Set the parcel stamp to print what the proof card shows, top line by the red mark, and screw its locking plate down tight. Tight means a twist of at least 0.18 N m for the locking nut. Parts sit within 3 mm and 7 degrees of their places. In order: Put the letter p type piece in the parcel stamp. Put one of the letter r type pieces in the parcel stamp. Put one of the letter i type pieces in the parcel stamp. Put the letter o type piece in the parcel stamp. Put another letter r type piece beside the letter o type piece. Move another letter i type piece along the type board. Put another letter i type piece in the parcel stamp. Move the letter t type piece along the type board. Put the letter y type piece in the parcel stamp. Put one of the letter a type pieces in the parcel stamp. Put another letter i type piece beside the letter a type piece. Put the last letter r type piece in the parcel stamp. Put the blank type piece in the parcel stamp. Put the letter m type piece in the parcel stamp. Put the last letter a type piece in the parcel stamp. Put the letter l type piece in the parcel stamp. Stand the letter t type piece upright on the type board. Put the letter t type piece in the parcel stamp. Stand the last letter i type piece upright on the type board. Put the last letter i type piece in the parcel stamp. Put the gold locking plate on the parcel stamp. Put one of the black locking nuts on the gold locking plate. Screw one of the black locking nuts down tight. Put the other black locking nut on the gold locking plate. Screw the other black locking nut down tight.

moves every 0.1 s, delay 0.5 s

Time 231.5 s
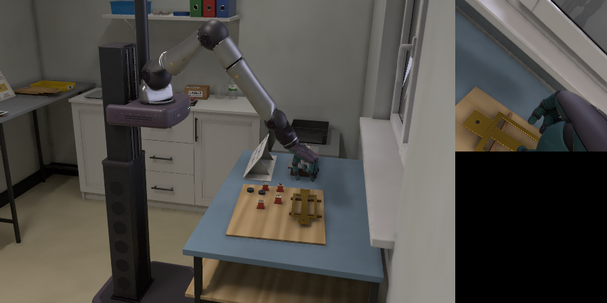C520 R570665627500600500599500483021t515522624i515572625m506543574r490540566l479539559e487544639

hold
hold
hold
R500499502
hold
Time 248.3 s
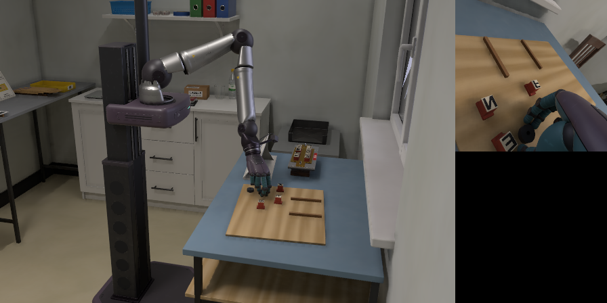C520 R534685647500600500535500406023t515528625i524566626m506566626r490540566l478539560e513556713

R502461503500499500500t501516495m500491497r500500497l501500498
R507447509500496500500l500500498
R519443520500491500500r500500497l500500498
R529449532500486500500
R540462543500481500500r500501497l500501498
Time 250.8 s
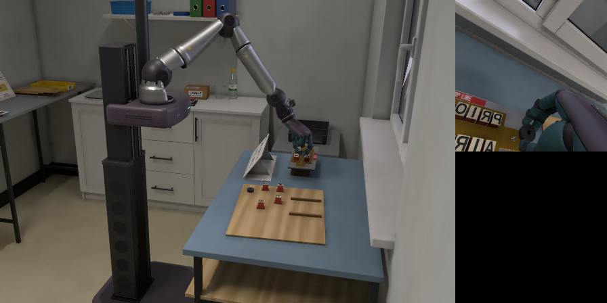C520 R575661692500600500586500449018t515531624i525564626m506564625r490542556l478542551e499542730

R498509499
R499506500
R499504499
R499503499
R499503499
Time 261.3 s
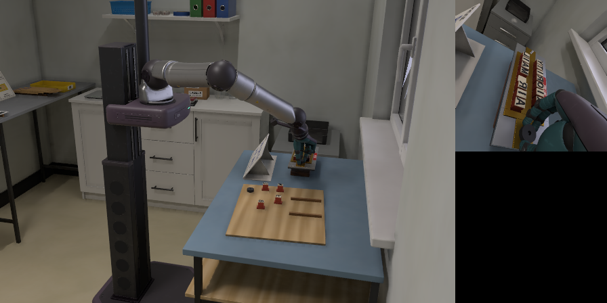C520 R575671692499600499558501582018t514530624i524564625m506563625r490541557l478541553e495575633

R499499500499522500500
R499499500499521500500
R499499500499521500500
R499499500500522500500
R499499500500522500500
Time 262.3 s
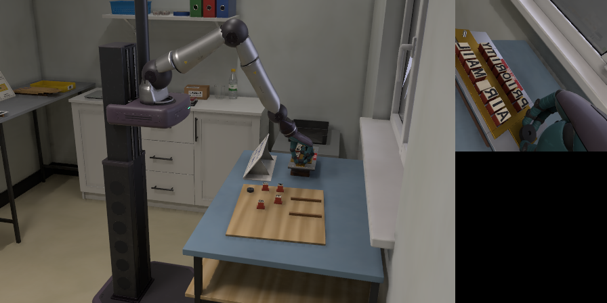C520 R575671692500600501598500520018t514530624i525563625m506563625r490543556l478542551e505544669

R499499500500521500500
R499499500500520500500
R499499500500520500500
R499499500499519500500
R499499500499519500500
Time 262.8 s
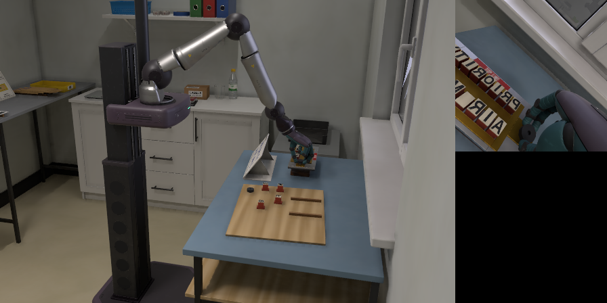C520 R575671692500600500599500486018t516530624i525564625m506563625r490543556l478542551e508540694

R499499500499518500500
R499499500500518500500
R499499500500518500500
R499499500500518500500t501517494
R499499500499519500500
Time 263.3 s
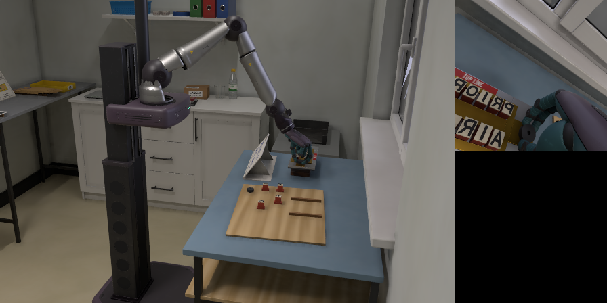C520 R575671692500600500591500458018t516530624i525564625m506563625r490543556l478542551e506544718

R499499500499521500500
R499499500499524500500
R499499500500530500500
R499499500500538500500
R500499500500545500500
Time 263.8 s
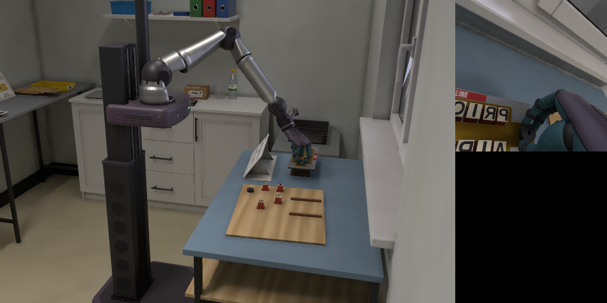C520 R575671692500600501574501433018t515530624i525563625m506563625r490543556l478542551e499559744

R500499500499550500500
R500499500499552500500t504517495i497491498
R499499499500553500500
R499499499500553500500
R499499499500552500500e535515453
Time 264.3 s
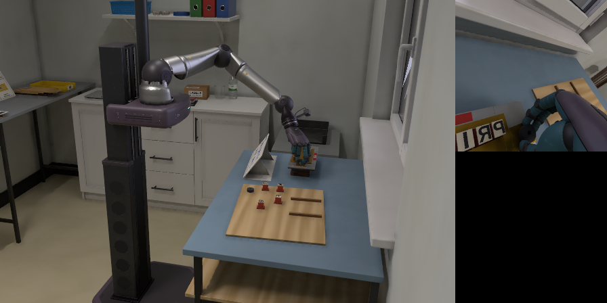C520 R575671692500600501535501406018t514530623i525563625m506564625r490543556l478542551e493581756

R499499499501550500500
R499499498501548500500t503515495i498489496
R499499498501547500500
R499499498501545500500
R499498498501537500500
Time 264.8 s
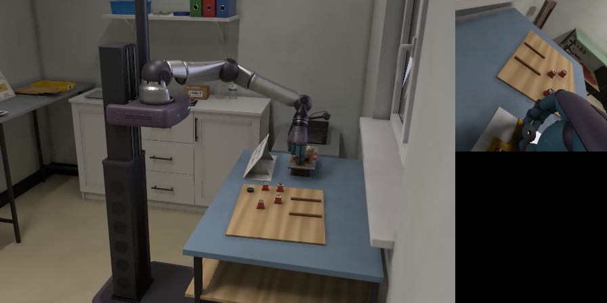C520 R575671692500600499460499408018t515531624i523565626m506564625r490543556l478542551e503592745

Rt501516495i499489497
R499498499501510500500
hold
hold
hold
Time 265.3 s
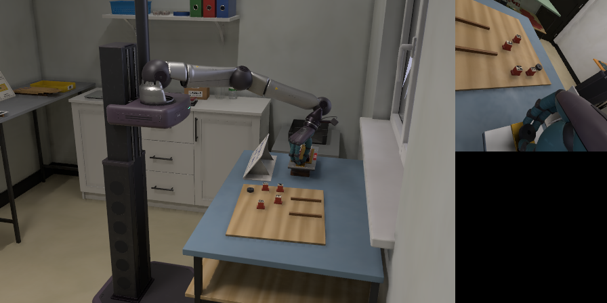C520 R575671692500600499412499453018t516530624i523564625m506563625r490543556l478542551e515595722

Rt501512497i498492498m500495498
R499498499500497499500t500504499i499497499m500498499
R499498499500482499500t500499500i500501500m500501500
R499498500500464500500t500497500i500503500m500503500e481496548
R498498500500450500500t500495500i500505500m500505500
R498497499500443500500t500492500i500507500m500508500r500500503l500499504
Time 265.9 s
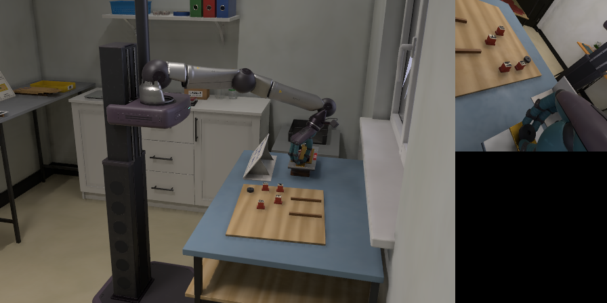C520 R576671692500600500408499461018t516530624i524564625m506563625r490543556l478542551e516595718

R498497499500439500500t500495501i500505500m500507500r500499504l500499503e460491566
R498498499499436500500t500497500i500502500m500503500r500498507l501498506
R498498499499434499500l501500503
R498498499499434499500r500500503l500500503
R497498498498436499500m500499500r500500502l500500502e478460522
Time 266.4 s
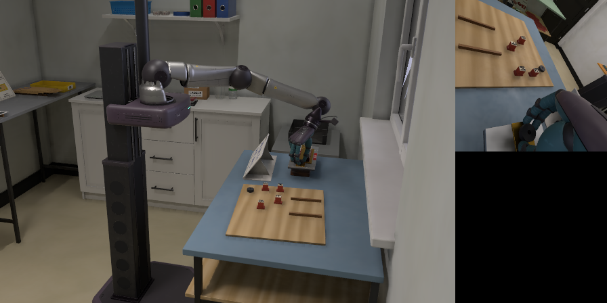C520 R576671692500600500425500433025t515527624i524568626m506567625r490543556l478542551e511594731

R497499498498441499500r500500502
R497499498498450499500
R497499498499460499500l501500501
R498499499500468499500r500499501
R498499499500473499500
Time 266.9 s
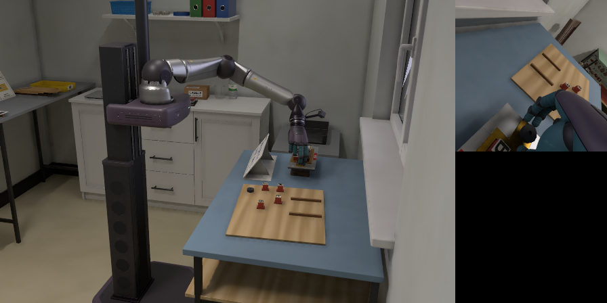C520 R576671692500600502518502402035t515522624i524572626m506572625r490541563l478540557e494582756

R499499500500476499500l500499501
R499498500500477499500
R499498500500477500500
R499498499500477500500
R500498499501477500500
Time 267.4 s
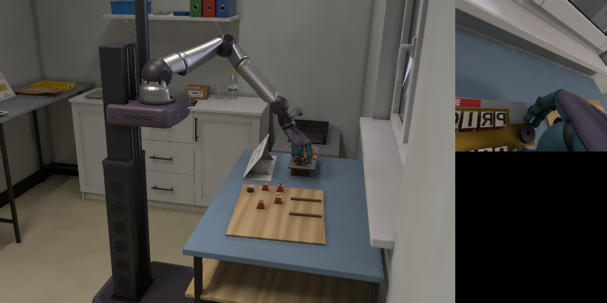C520 R575671692499600500575501433035t515522624i524572626m506572625r490540566l479540559e500557742

R500498500501476499500
R499498500501474499500
R499498499501472500500
R499498499501472500500
R499499498501472500500
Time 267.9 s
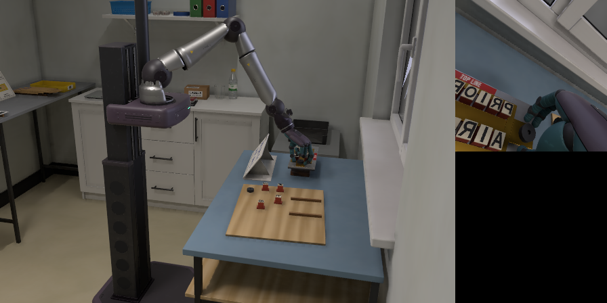C520 R575671692499600499592500460035t515522624i524572626m506572625r490540566l478539560e505545720

R499499499501472500500
R499499499501472500500
R499500498501473500500
R498500498501473500500
R499500498501473500500
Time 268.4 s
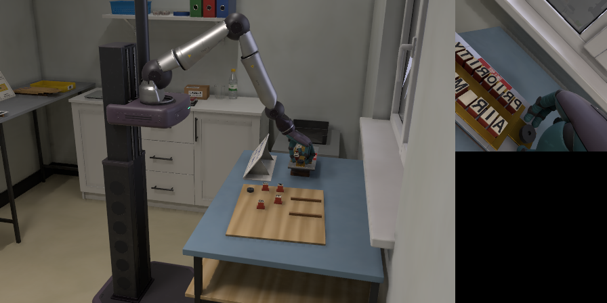C520 R575671692500600499600500501035t515522624i524572626m506572625r490540566l478539560e507541683

R499500498501472500500
R499501498501470501500
R498500498501467501500e483556451
R499500498501459500500
R499499499501450500500
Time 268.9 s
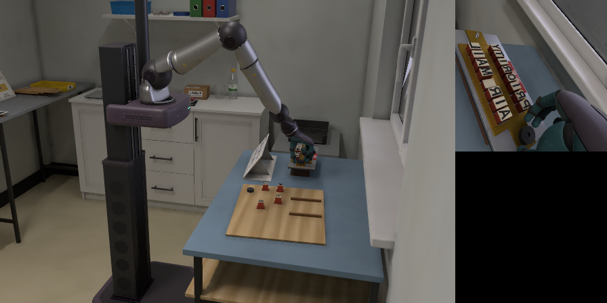C520 R575670692500600499593500537035t515522624i524572626m506572625r490540566l478539560e503547659

R499500499501440500500
R499500500500432500500
R498501502500429501500
R498501503500429501500
R498500503500432501500
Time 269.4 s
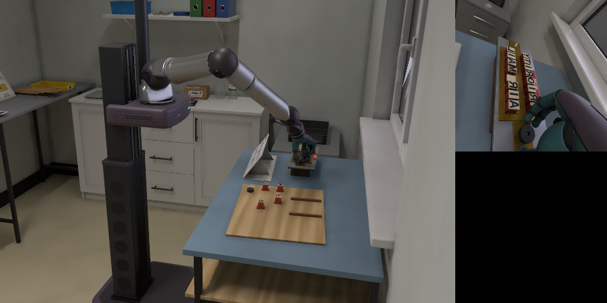C520 R575670692500600499560501580035t515522624i524572626m506572625r490540566l478539560e495573634

R498499503500438501500
R498499503500457501500
R498497502499477501500
R498498501
hold
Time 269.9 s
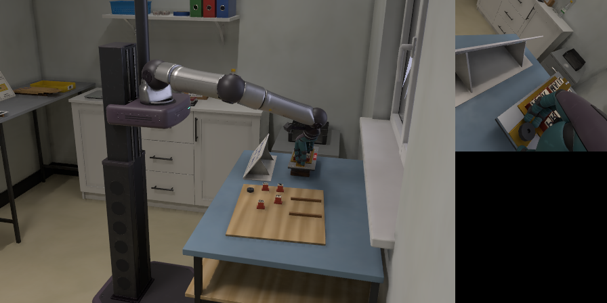C520 R576671691501600500467501594034t515522624i524572626m506570625r490540566l478539560e509590651

hold
hold
hold
Rt500505501i500493500m500494500
Rt500511501i500487500m500488500
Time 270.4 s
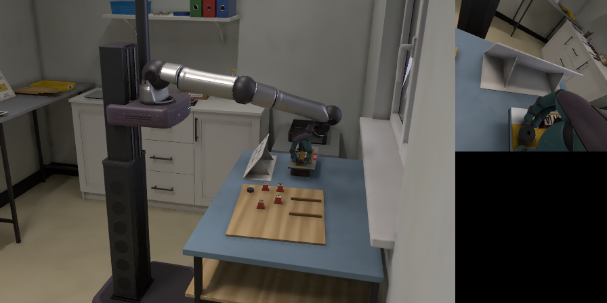C520 R576670691500600501427500568035t515522624i524572626m506572625r490540566l478539560e515593665

R499500500t500511500m500488500
Rt500506500i500496500m500494500
Rt500504498i499496498m500498498
Rt501512496i498492497m500495497r500501498l501501498
Rt501518494i498489496m500492496r500500497
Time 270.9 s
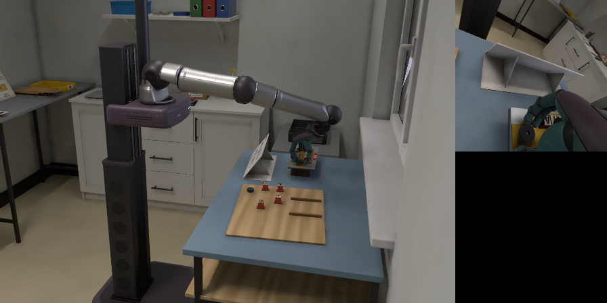C520 R576670692500600500427500568033t515523624i524571626m506571625r490540566l478539560e515593665

Rt501519494i498488496m500491496l501501497
Rr500500497
Rr500500497l501500498
R498500499500503500500i497489497l500500498
R498500499500516500500r500500497l500500498
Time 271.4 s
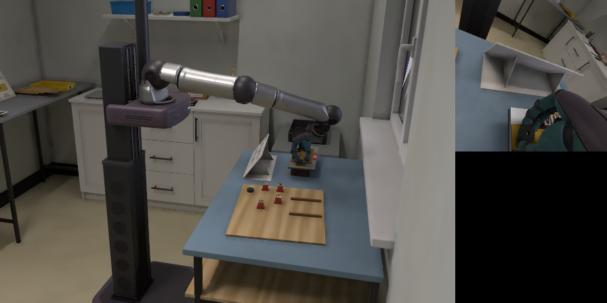C520 R576671692500600500427500568019t515529624i525564626m506563625r490540566l479539559e515593666

R499500499500531500500e484496461
R499500499500544500500r500501497l500501498
R499500499501551499500
R499500499501556499500
R498499499501559499500t503518495r500501498l500501498
R498499499501561500500
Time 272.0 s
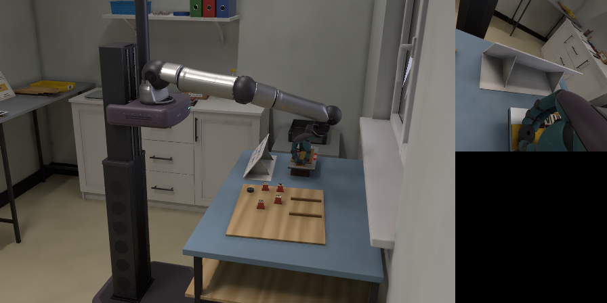C520 R576671692500600499434500575018t515530624i524563626m507563625r490540560l479540555e513592660

R498500499501561499500
R498500499501556499500t503518494r500501499
R498500500501549499500
R498500500501540499500
R498500500500533500500
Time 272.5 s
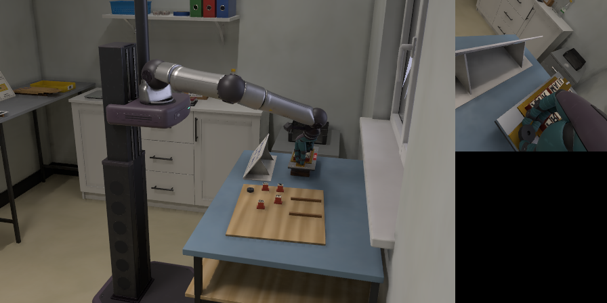C520 R576671692500600499504501600018t515530624i524563626m507563625r490541557l478541552e499584637

R498500500500528500500
R498500500500525500500
R498500500500523500500
R498500500499522500500
R498500500499522500500
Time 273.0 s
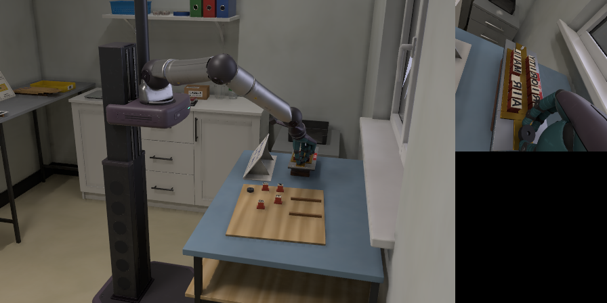C520 R575671692500600500571500571018t515530624i524563626m507563625r490542556l478542551e497563638

R498500500499522500500
R498500500500522500500
R498500500500522500500
R498500500499522500500
R499500500499522500500
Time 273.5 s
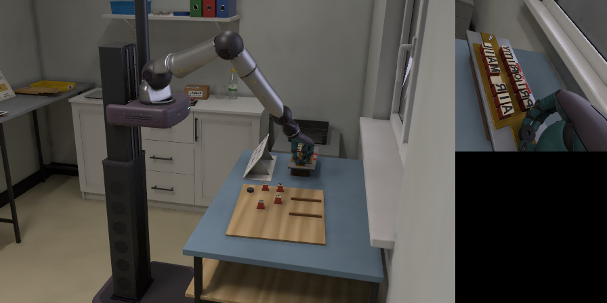C520 R575671692500600501591500541018t515530624i524563626m507563625r490542556l478542551e503548657

R499500501499523501500
R499500500499523501500
R499500500499522500500
R498500500499521500500
R498500500500521500500
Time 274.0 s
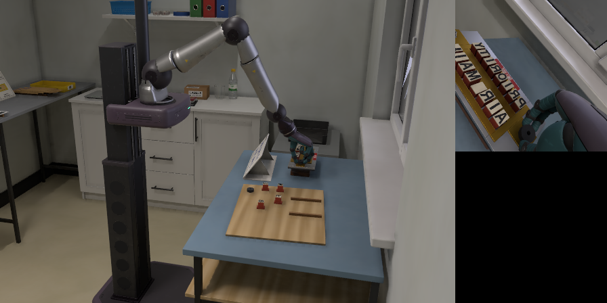C520 R575671692500600501600500509018t515530624i524563626m507563625r490542556l478542551e507541681

R499500500500520500500
R499500500500519500500
R499500500499518500500
R499500500499518500500
R499500500499518500500
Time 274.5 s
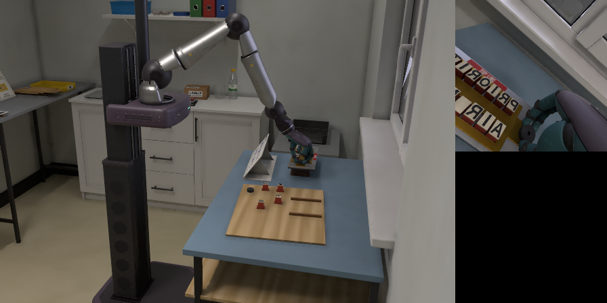C520 R575671692500600500597500476018t515530624i524563626m507563625r490542556l478542551e507541706

R499500500500518500500
R499500500500518500500
R499500500500518500500
R499499500500520500500
R499499500500522500500t504518494i498489496m499492497r500501500
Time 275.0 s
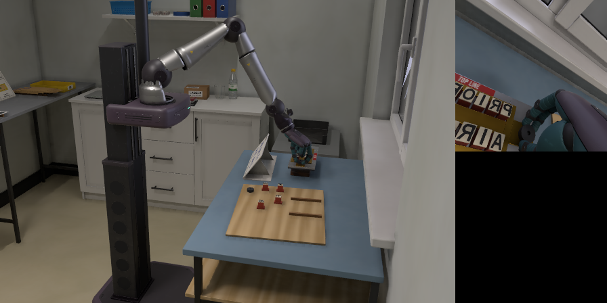C520 R575671692500600500587500450018t515530624i524563626m507563625r490542556l478542551e503549730

R499499500499526500500
R499499500499534500500
R499499500499542500500
R499499500500548500500
R500499500500552500500
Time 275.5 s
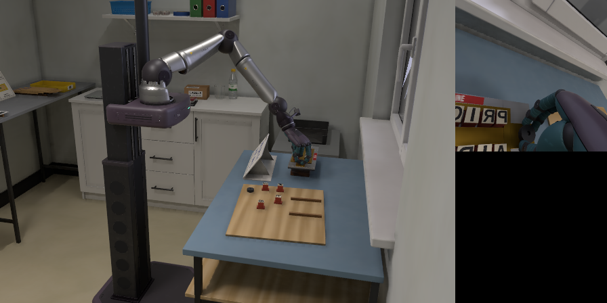C520 R575671692500600501570500428018t515530624i524563626m507563625r490542556l478542551e496566750

R500499500500553500500
R500499500500553501500
R500499499500552501500
R500499499501551500500
R500499499501549500500
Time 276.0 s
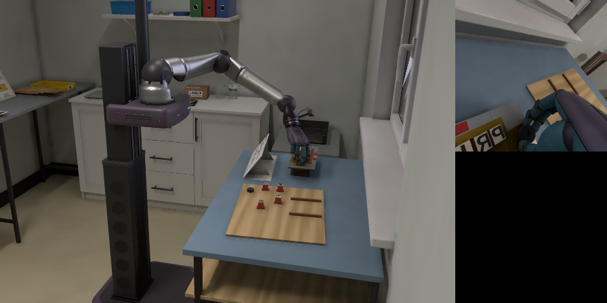C520 R575671692501600500521500402018t515530624i524563626m506563625r490543556l478542551e494587756

R500499499501547500500
R500499499501545500500
R499499499501542500500
R499498498502530500500
hold
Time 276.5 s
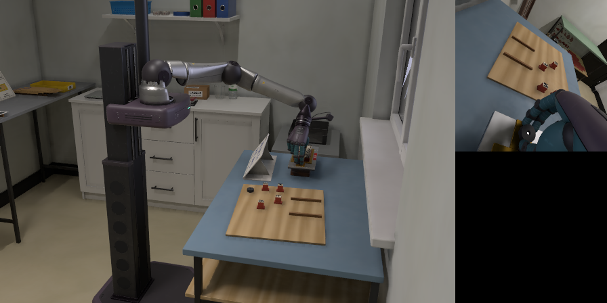C520 R575671692500600499453499412018t515531624i524564626m506563625r490543556l478542551e505593743

hold
hold
hold
R499498499t501513497i498490498m500494498
R499498499500498499500t500504499i499497499m500498499
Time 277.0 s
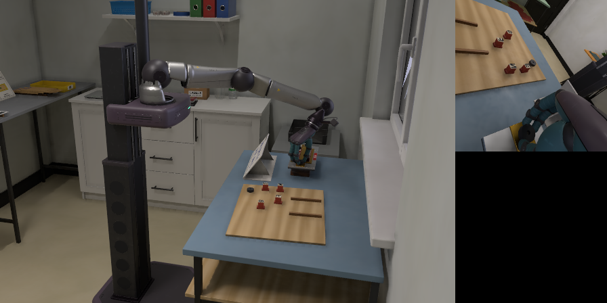C520 R575671692500600499410499456018t516530624i524564626m506563625r490543556l478542551e515595720

R499498499500483499500t500499500i500501500m500501500e493501524
R499498500500466499500t500497500i500503500m500503500
R499498500500452500500t501495500i500505500m500505500
R498498500499445500500t500492500i500508499m500508500r500498503l501498502
R498498499499441500500t500495500m501508500r500498506l501497503e463494564
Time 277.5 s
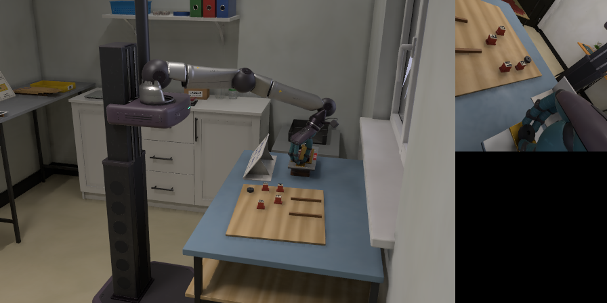C520 R575671692500600500408500460019t516530624i524564626m506563625r490543556l478542551e516595718

R498498499499439500500t499497500i500503500m501504500r500499504l500498505
R498498499499437500500m501500500r500499503
R497498499499436499500i499499500r500500502l500500503e466476541
R497498498499436499500m500499500
R497499498499439499500r500500502l501500502
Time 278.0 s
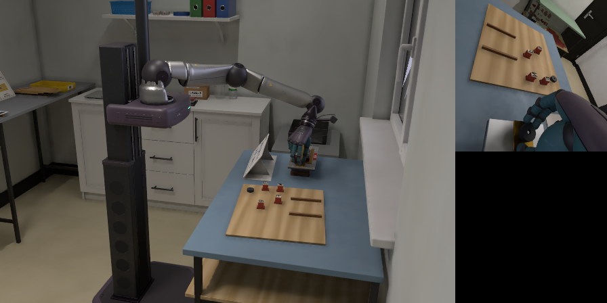C520 R576671692500600501443501418032t516523624i524571625m506570625r490542558l478540552e509593736

R497499498499449499500r500500502
R497499499499459499500l500500502
R498499499499468499500r500500502
R498499500499473499500l500500501
R499499499500476499500
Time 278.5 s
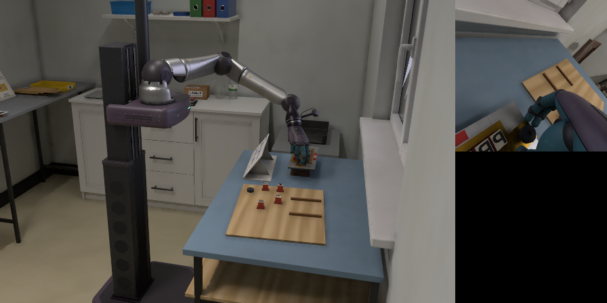C520 R575671692499600501540502408035t515522624i523572625m507572625r490541563l478539557e493580756

R499499500500478499500
R499498499501478500500
R499498500500478500500
R500498500501478500500
R500498500501477499500
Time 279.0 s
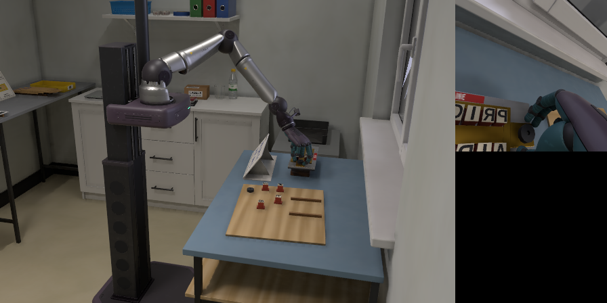C520 R575671692499600500579500439035t515522624i523572625m507572625r490541565l478539559e500556740

R499498499501476499500
R499498499501475499500
R499498499501473500500
R500499499501472500500
R499499499501472500500
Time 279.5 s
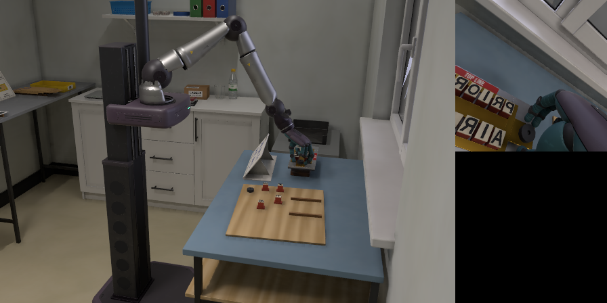C520 R575671692499600499595501468035t515522624i523572625m507572625r490541565l479539559e507542711

R499500499501473500500
R499499499501474500500
R498500498501474500500
R498500498501474500500
R498500498501474500500
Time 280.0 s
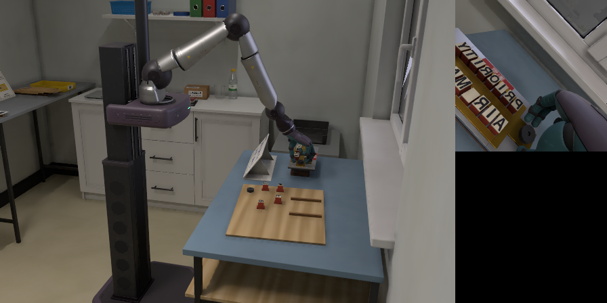C520 R575671692500600499600500507035t515522624i523572625m507572625r490541565l479539559e507541681

R499500498501473500500
R499500498501471501500
R499500498500467501500e484553453
R499500498500462500500
R499500499501452500500
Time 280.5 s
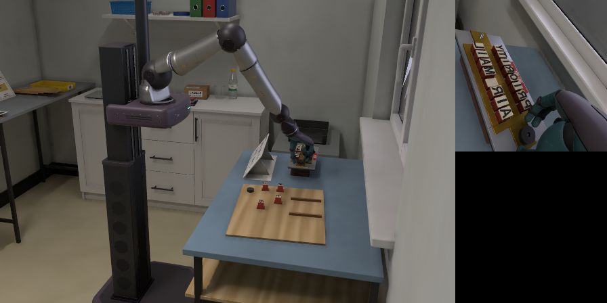C520 R575670692500600499591500541035t515522624i523572625m507572625r490541565l479539559e503547659

R499500499501443500500
R499500500501435500500
R499501502501431501500
R498501503500431501500
R498500503500433501500
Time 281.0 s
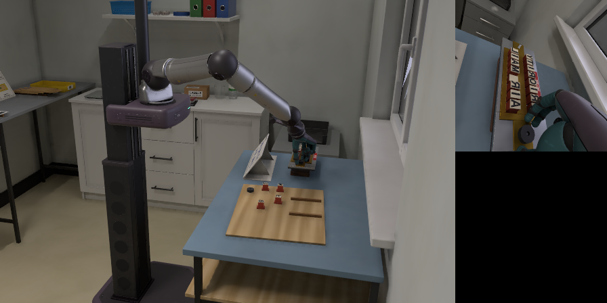C520 R575670692500600499561501579035t515522624i523572625m507572625r490541565l479539559e496566637

R498499502500436501500
R497499504500442501500
R498498503499460501500
hold
hold
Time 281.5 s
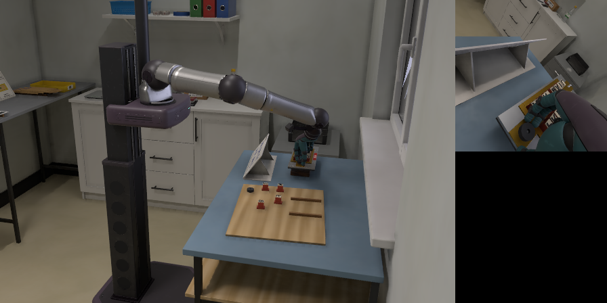C520 R576671691501600500463500593034t515522624i523572625m506570625r490541565l479539559e508590649

R499498500499498500500
hold
hold
hold
hold
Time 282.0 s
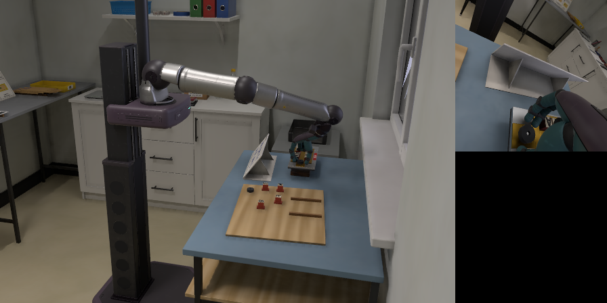C520 R576671692500600500420500561035t515522624i523572625m507572625r490541565l479539559e516594669

Rt500506500i500495500m500494500
R498500500t500512500i500489500m500488500
Ri500489500m500488500
Rt500506500i500495500m500494500
R499500499t500503498i500499499m500498498
Rt501511496i499496498m499495497r500500498l500500498
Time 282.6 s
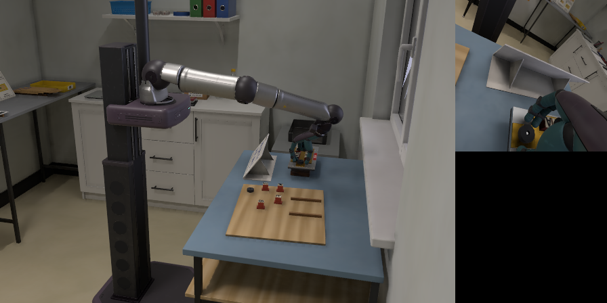C520 R576670692500600500420500560035t515522624i523572625m507572625r490541565l479539559e516594670

Rt501518494i499493497m499491495r500500497l501500497
Ri499492497
Rt501517495i499491498r500500497l501501497
Rr499500497
R498499499500502500500l500500498
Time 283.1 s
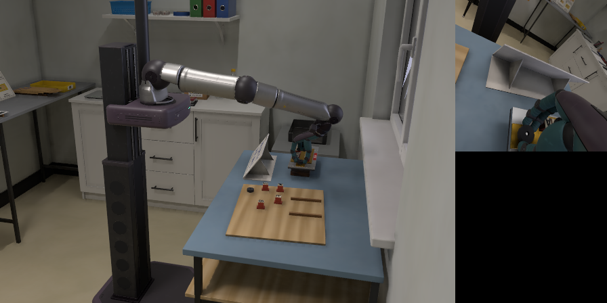C520 R576670692500600500420500560021t515528625i524565626m507564626r490541565l479539559e516594670

R498500499500515500500r500500497l500500498
R498500499500530500500
R498500499500543499500m500492497r500501497l500501498e478488443
R498499499500549499500
R498499499501554499500
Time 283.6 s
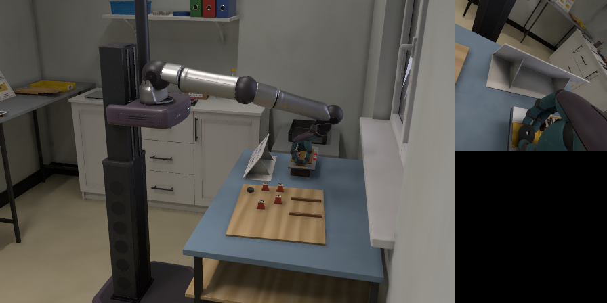C520 R576671692500600500420500560019t516530624i524564625m506563625r490541561l479540555e516594670

R498499499501557500500i498492497r500501499l500501499
R498499499501560500500e463477449
R498500499501561499500
R498499500501559499500t504517495r500501499l500501499
R498499500501555499500
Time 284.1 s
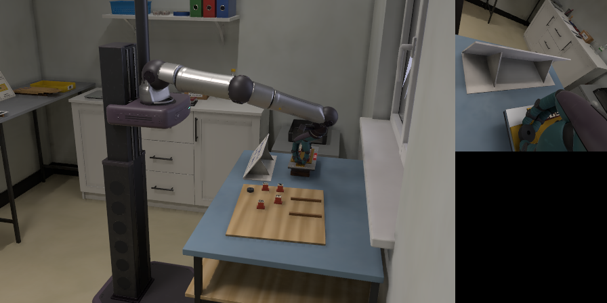C520 R576671692500600499459501591018t514530624i524564625m506563625r490541557l478540552e508589649

R498499500501546499500
R498500500500539499500
R498500501500532499500
R498500501500528500500
R498499501500525500500
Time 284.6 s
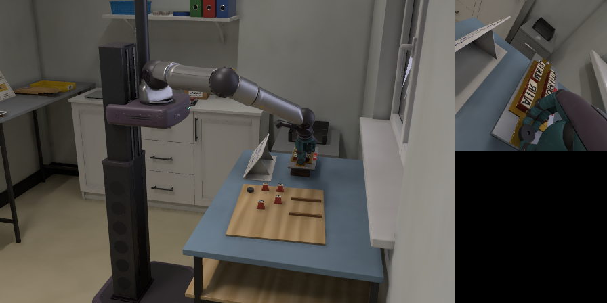C520 R575671691499600499542501591018t514530624i524564625m506563625r490543556l478542551e496575634

R499499500500523500500
R499500500500522500500
R499500500499522500500
R499499501499522500500
R499499501499522500500
